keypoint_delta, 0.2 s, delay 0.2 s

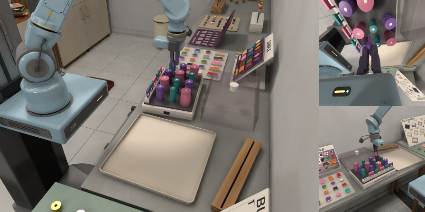R 60 443 857, 0 100 0, 94 0 -34, 7. Camera 633, 0 61 79, 100 0 0

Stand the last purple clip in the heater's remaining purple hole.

R476494597507501498495501504
